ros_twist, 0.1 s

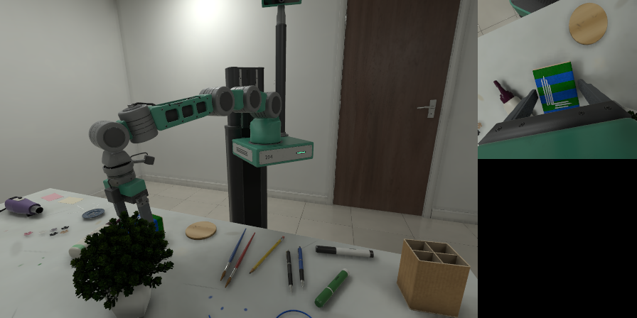R 366 -571 61, -7 10 -99, 80 60 0, 96. Camera 1009 -512 392, -90 35 -25, 37 93 -4

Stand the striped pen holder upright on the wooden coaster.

twist: {linear: {x: 0.001, y: -0.003, z: -0.013}, angular: {x: 0.00, y: 0.00, z: 0.00}}
gripper: {position: 0.096}
